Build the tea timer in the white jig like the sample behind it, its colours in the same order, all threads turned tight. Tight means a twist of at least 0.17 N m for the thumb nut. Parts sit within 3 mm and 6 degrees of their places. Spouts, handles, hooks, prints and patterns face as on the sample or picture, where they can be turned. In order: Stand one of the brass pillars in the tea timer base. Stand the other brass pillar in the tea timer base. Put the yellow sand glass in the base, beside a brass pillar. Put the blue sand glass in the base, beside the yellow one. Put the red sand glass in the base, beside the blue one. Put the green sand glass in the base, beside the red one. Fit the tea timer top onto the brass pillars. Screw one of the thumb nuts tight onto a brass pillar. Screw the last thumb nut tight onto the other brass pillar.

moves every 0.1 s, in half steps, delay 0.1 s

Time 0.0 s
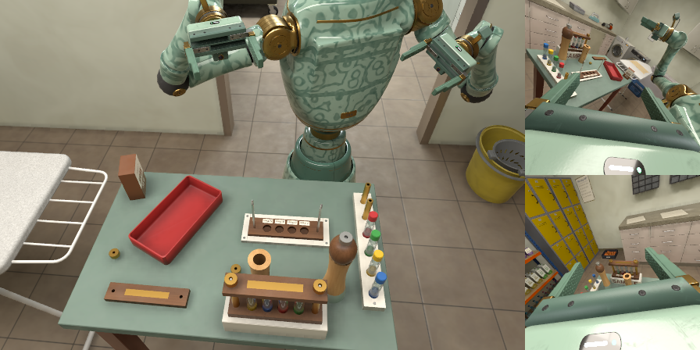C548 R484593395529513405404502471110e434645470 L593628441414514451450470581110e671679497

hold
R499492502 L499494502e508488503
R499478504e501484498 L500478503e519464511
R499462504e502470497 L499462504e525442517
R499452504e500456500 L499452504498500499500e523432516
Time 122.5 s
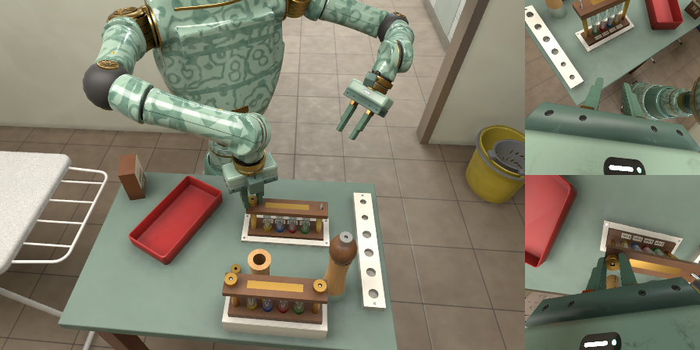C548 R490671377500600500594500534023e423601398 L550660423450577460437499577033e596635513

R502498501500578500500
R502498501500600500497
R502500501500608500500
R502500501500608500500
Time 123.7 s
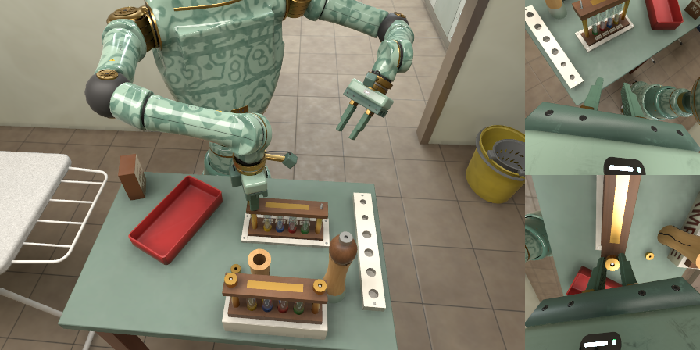C548 R490671377499600500520500402023e422606397 L550660424450577460437499577033e596635513

R502500501500536500500
R502500501500536500500
R502500501500534500500
R502500501498534499500
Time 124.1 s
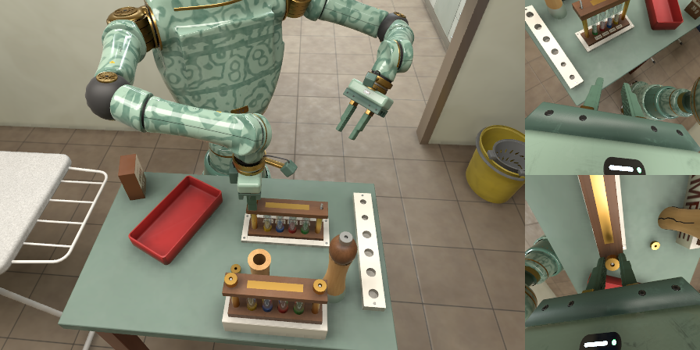C548 R490671377499600500490500401023e422607397 L550660424450577460437499577033e596635513

R502500501498536499500
R502500501500540500500
R500500500500566500500
R502500501500594500500
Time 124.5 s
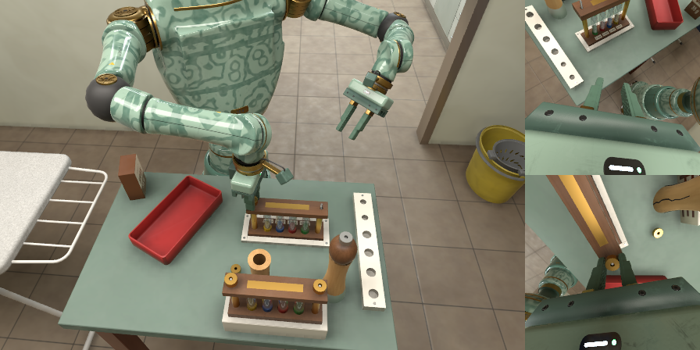C548 R490671377499600500454500411023e422608397 L550660424450577460437499577033e596635513

R502500501500606500500
R502500501498608499497
R502500501500610500500
R500500500500604500500
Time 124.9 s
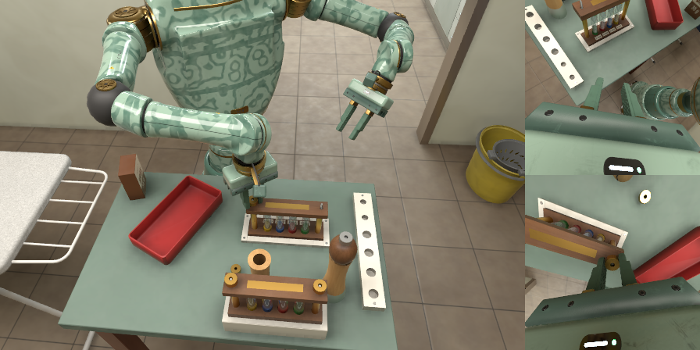C548 R490671377499600500404500474023e421611397 L550660424450577460437499577033e596635513

R502500501500578500500
R502500501500550500500
R502500501500538500500
R500500500500536500500
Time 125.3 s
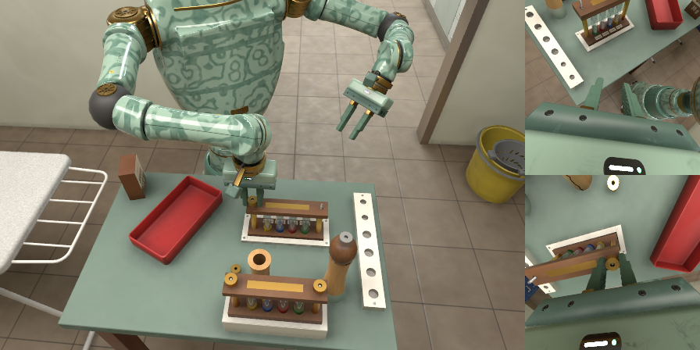C548 R490671377500600500402500520023e421613397 L550660424450577460437499577033e596635513

R502500501500536500500
R502500501500540500500
R502500501500566500500
R500500500500594500500
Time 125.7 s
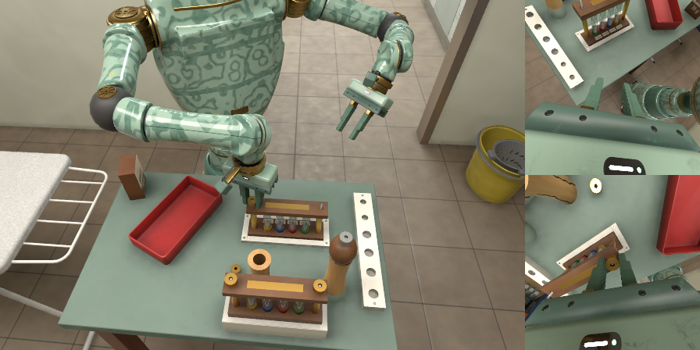C548 R490671377500600500416499555023e421615397 L550660424450577460437499577033e596635513

R500500500500606500500
R502500501500608500497
R500500503500608500497e502528504
R500500503500608500497
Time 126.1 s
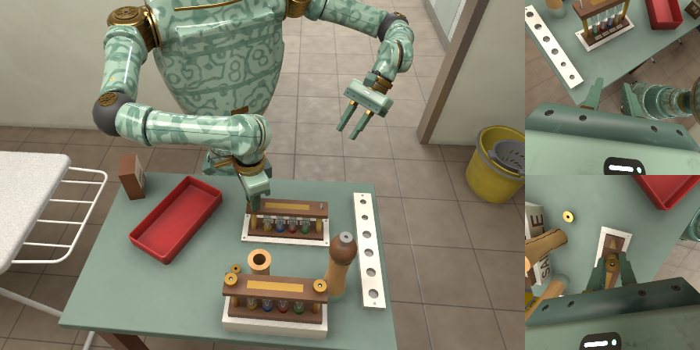C548 R490671377500600500472500596023e421618397 L550660424450577460437499577033e596635513

R500500500500608500500
R500500500500606500497
R500500500500588500497
R500500503500566500497
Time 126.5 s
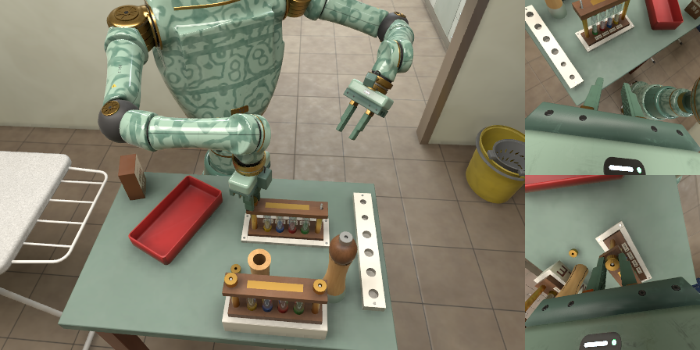C548 R490671377500600500550500587023e422624398 L550660424450577460437499577033e596635513

R499500502500536500497
R500500500500492500500
R500500500500484500497
hold
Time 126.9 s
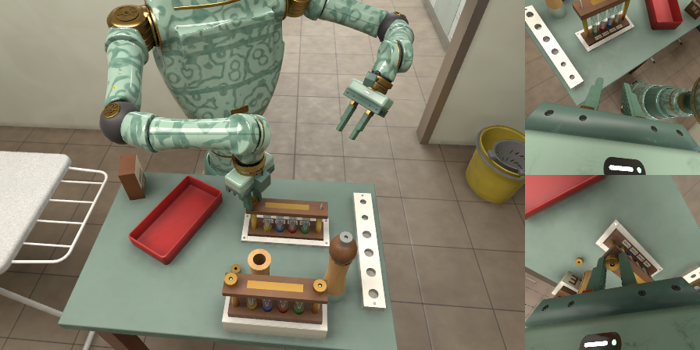C548 R490671377500600500562500578023e422625398 L550660424450577460437499577033e596635513

hold
hold
R500500500500476500510
R500498500500448500500
R500498500500424500500
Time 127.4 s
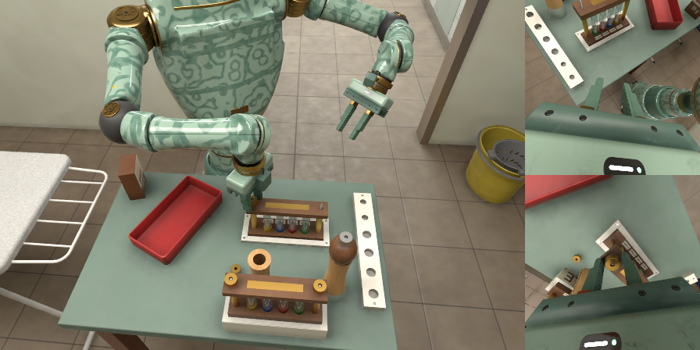C548 R490671377500600500546500589033e422624398 L550660424450577460437499577033e596635513

R499500502500406500500
R499498502500398500500
R499498502500400500500
R500498500500416500500
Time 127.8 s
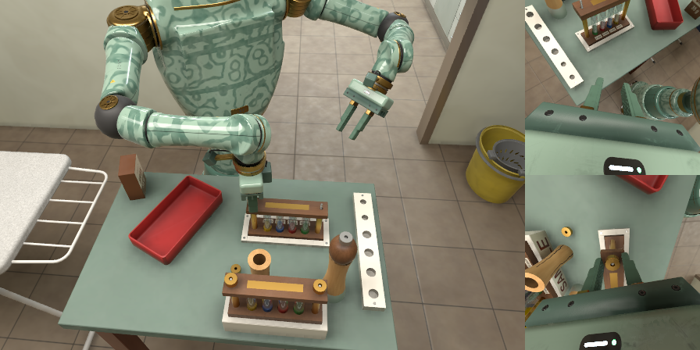C548 R490671377500600500483500599033e421620397 L550660424450577460437499577033e596635513

R500498500500438500500
R500500503500466500500
hold
R500498500
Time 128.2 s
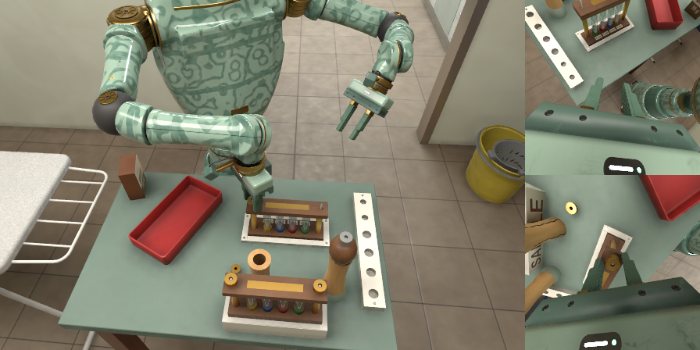C548 R490672377499600500447499585033e421617397 L550660424450577460437499577033e596635513

R500498500500502500467
hold
hold
hold
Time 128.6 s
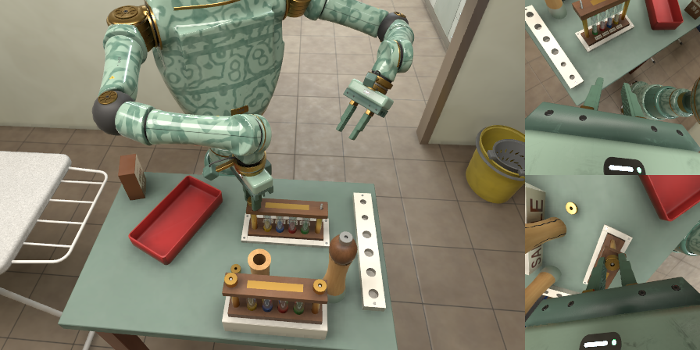C548 R490671377500600500447499585023e421617397 L550660423450577460437499577033e596635513

hold
hold
hold
R499498502500506500500
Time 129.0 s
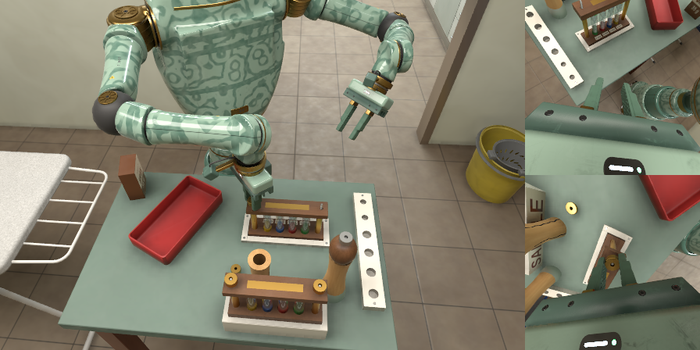C548 R490671377500600500447499585023e421617397 L550660423450577460437499577033e596635513

R499498502500514500500
R500498500500524500500
R500498500500528500500
R500498500500524500500
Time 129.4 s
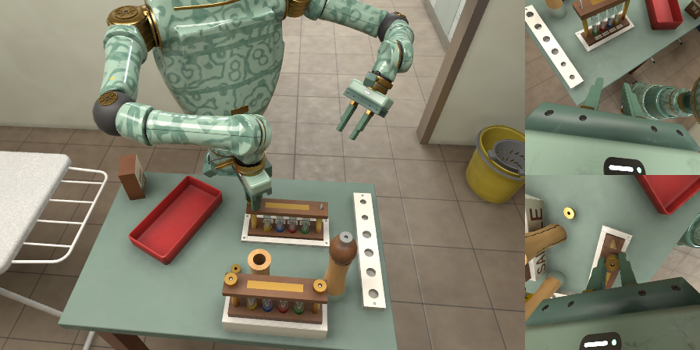C548 R490671377499600501461499592023e421618397 L550660424450577460437499577033e596635513

R500498500500520500500
hold
hold
R499498502498508499500
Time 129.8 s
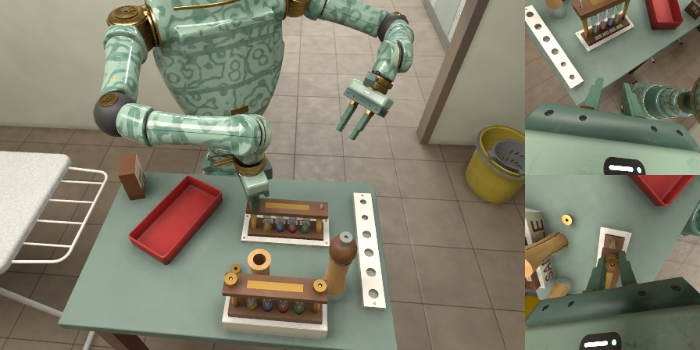C548 R490671377500600501469499595023e421619397 L550660424450577460437499577033e596635513

R499498502498514499500
R500498500500520500500
R500498500500524500500
R500498500500522500500
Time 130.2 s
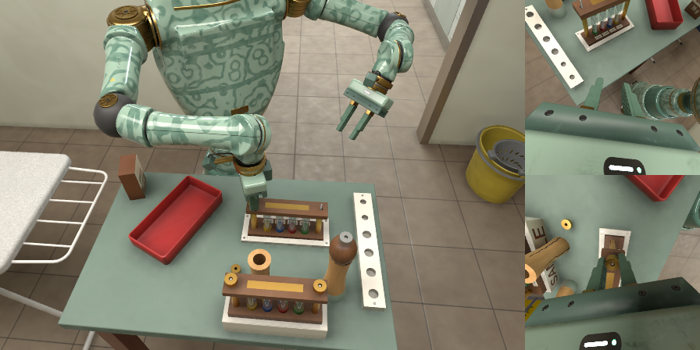C548 R490671377500600501481499598023e421619397 L550660424450577460437499577033e596635513

R500498500500518500500
hold
hold
R500498500498504499517
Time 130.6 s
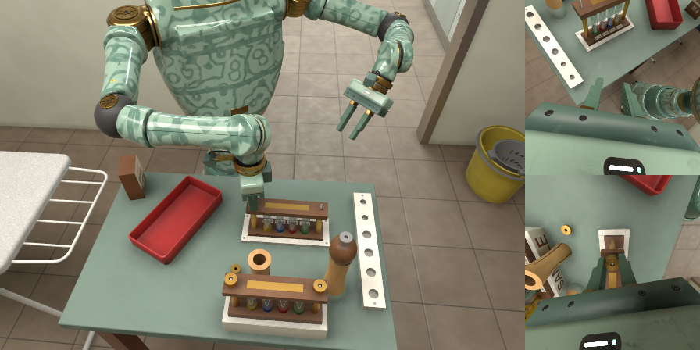C548 R490671377500600501488499599023e421620397 L550660424450577460437499577033e596635513

hold
hold
R499500502
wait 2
R499500502500478500500
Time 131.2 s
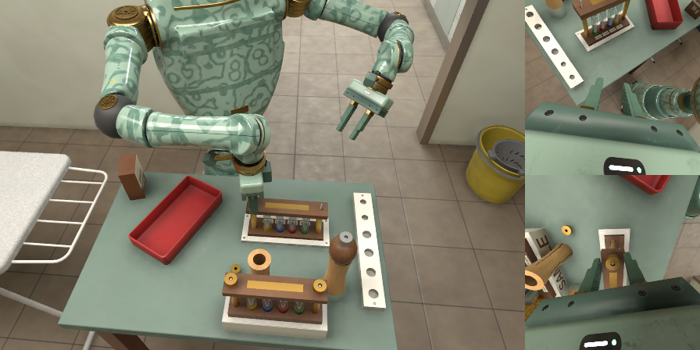C548 R490671377500600500490500599040e421620397 L550660424450577460437499577033e596635513

R499500502500454500500
R500498500500434500500
R500498500500418500500
R500498500500410500500
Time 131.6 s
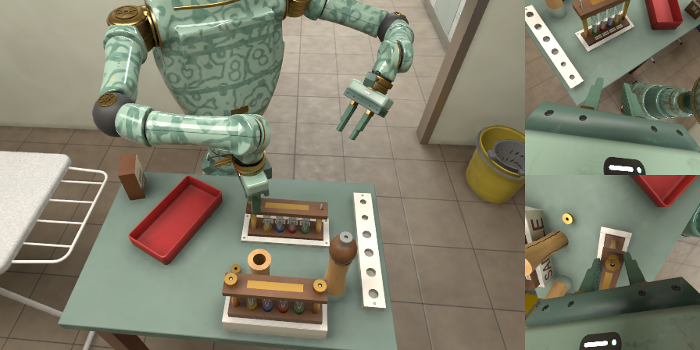C548 R490671377500600500453500588040e421617397 L550660424450577460437499577033e596635513

R499498502500410500500
R499500502500410500500
R500498500500412500500
R500498500500428500500
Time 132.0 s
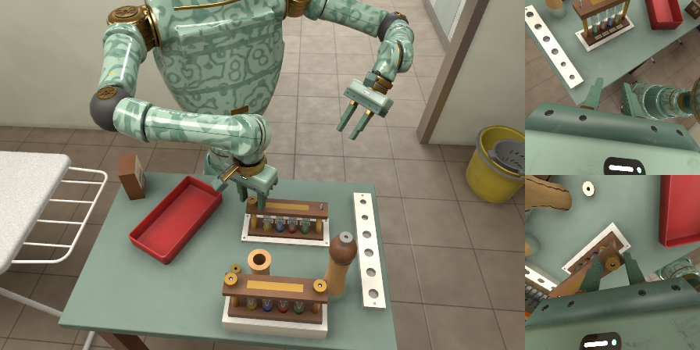C548 R490671377500600501411500545040e421614397 L550660424450577460437499577033e596635513

R500496500498446499500
R499478502500470500500
R497460500500490500500
R496458492496490499500
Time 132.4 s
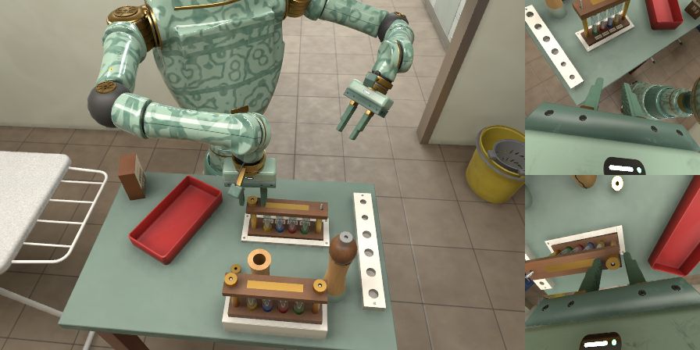C548 R490668377500600501400500504040e421609397 L550660423450577460437499577033e596635513

R494466481493482500506
R489480470490476500500
R485496462486472500500
R485508462487468498500
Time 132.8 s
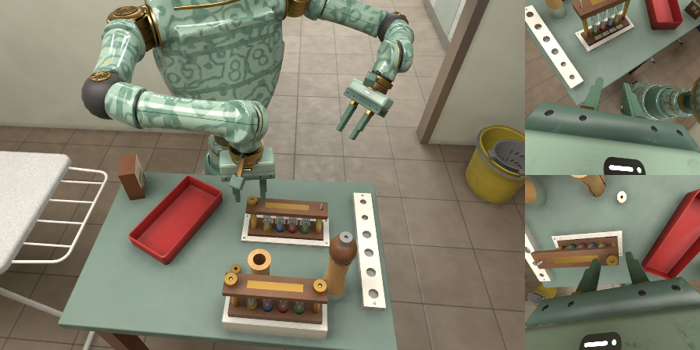C548 R489662373500600496400500492046e420606397 L550660424450577460437499577033e596635513

R487516469488466496500
R490520473486468495500
R492522477486468495500
R492522480486468495500e474524499
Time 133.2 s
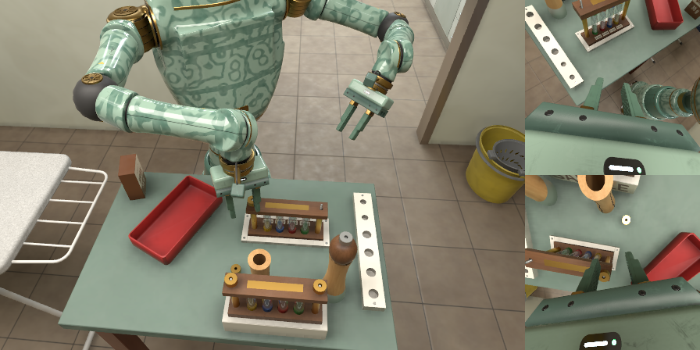C548 R486666366505599486405500468046e415607397 L550660423450577460437499577033e596635513

R491522481487468494500
R490522483487468494500
R490524483489468492500
R490524483489468492500
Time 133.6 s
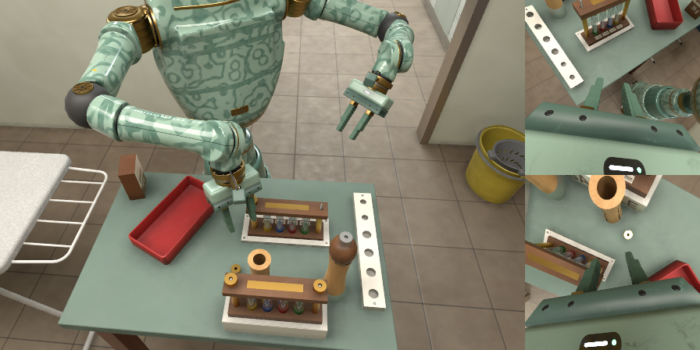C548 R484671361513597479416500445046e409612397 L550660423450577460437499577033e596635513

R490522483490468490500
R488522482490468490500
R487522481491468489500
R485522480492468490500
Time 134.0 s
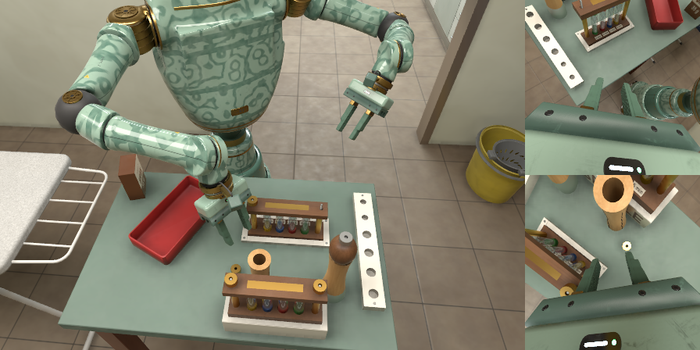C548 R482677357527593476435500424046e399618398 L550660424450577460437499577033e596635513

R483522479492470490500
R484522477494470488500
R483522476495470489500
R489524478495476489500
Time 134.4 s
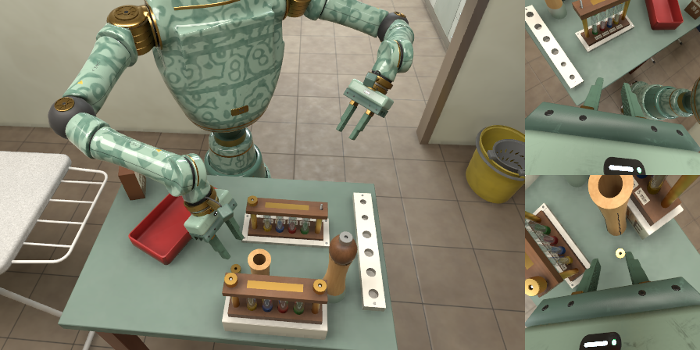C548 R478682352540589480455500411046e394623399 L550660424450577460437499577033e596635513

R496526485496482492500
R502524494498490496500
R504520498
R503512500
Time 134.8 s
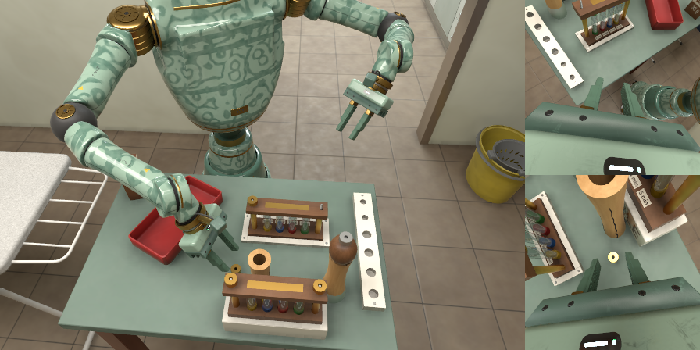C548 R478687349547587483465500406046e395627400 L550660423450577460437499577033e596635513

hold
hold
hold
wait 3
R504512501
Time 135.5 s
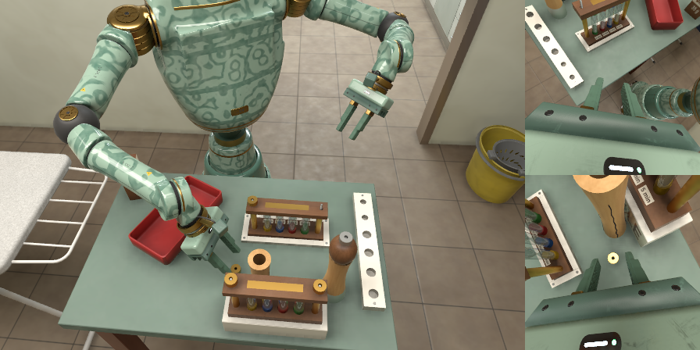C548 R478689349547587483465500406046e395628400 L550660423450577460437499577033e596635513

R507528500
R508536499
R510536497
R508532499
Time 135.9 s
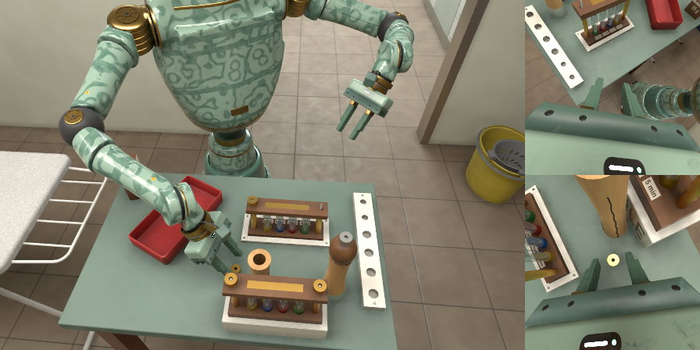C548 R480695348546587483465500406046e399631400 L550660423450577460437499577033e596635513

R506526499
R503514500
hold
hold
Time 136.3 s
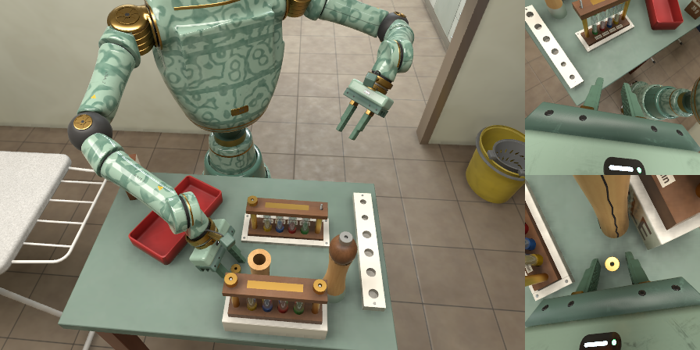C548 R481699348547587483465500406046e400633401 L550660423450577460437499577033e596635513

R499498502500500500475
hold
hold
hold
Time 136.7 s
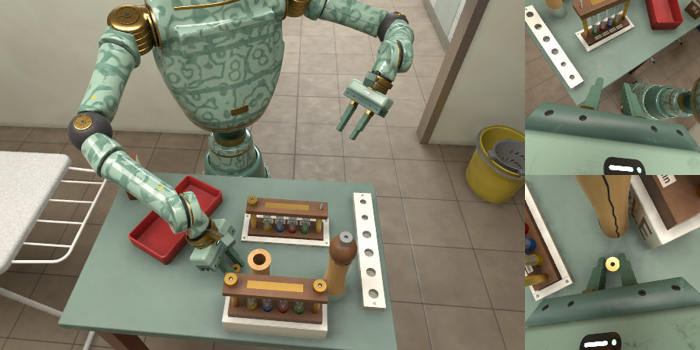C548 R481699348547587483465500406023e400633401 L550660424450577460437499577033e596635513

hold
R499500502500500500497
hold
R500500500500500500497
hold
R500498500
R500488500
R500474503
R509454509500498500500
R520438517500494500500
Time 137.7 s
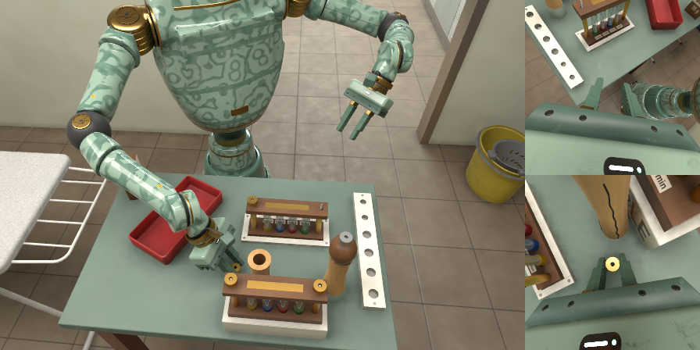C548 R481696348547587483465500406023e399631400 L550660423450577460437499577033e596635513

R538432526500492500500
R552432534500490500500
R561434538500488500500
R566438539500488500500
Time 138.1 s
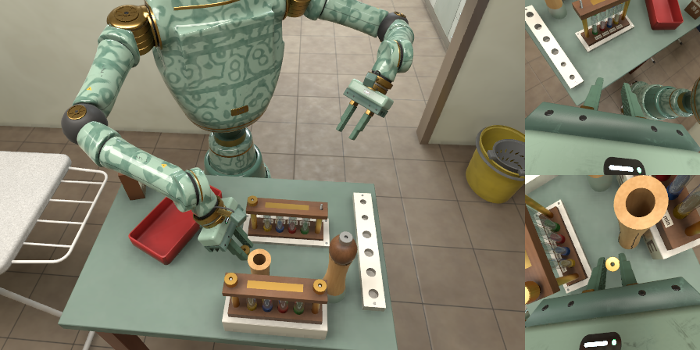C548 R490681354547587486472500404023e403624398 L550660423450577460437499577033e596635513

R568442538500488500500
R570444537500486500500
R572444536500486500500
R574446537501488498500
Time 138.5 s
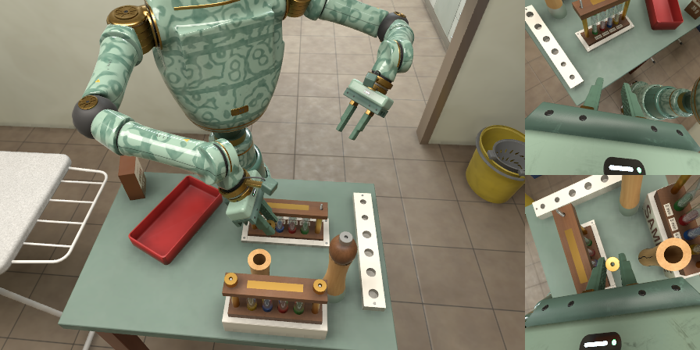C548 R504670361548587490480500402023e411619397 L550660423450577460437499577033e596635513

R575452536501488498500
R575456533500490500500
R571464531500494500500
R562476526500496500500
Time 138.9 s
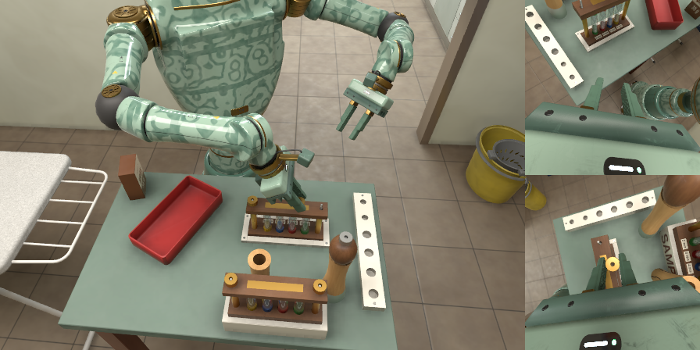C548 R520659369549587495489500401023e426613398 L550660423450577460437499577033e596635513

R546490518
R529504511
R514516505
R503522502
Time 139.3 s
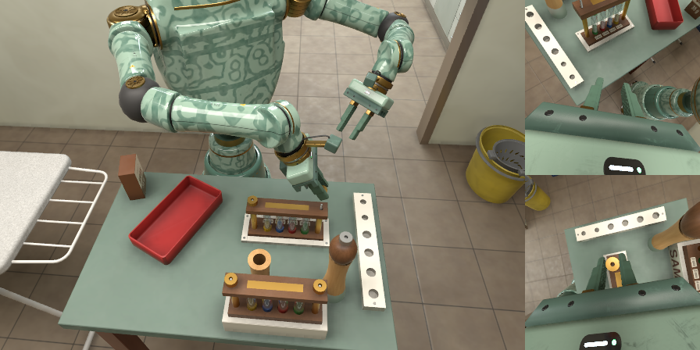C548 R531657373549587496491500400023e436612400 L550660424450577460437499577033e596635513

R499514502
R499504502
hold
hold
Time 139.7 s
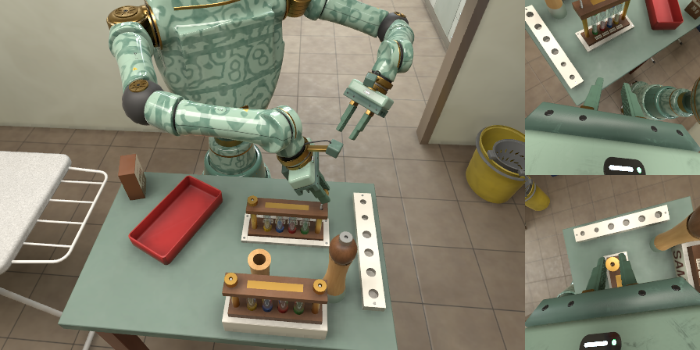C548 R532660373549587496490500400023e437614400 L550660423450577460437499577033e596635513

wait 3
R498500499
R498506499
R500510500
R500510500
R500508500
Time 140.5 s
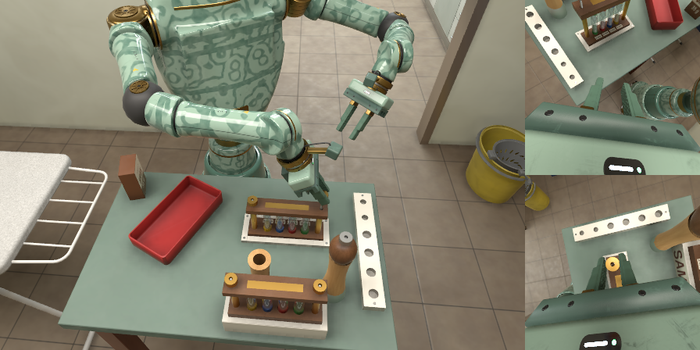C548 R532662373549587496491500400023e437615400 L550660423450577460437499577033e596635513

R499506502
R499506502
R498506499
R500506500
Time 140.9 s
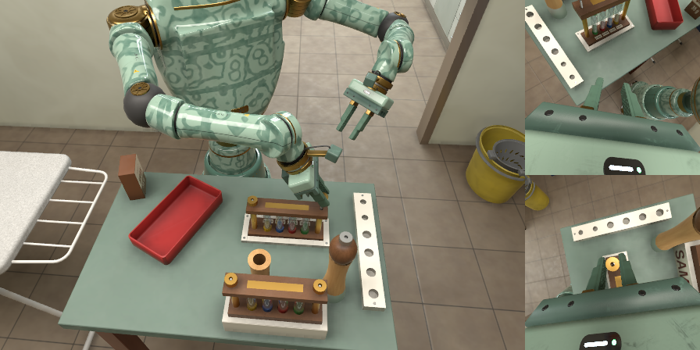C548 R532663373549587496491500400023e437615400 L550660424450577460437499577033e596635513

R499506502
R499508502
R499508502
R500506500
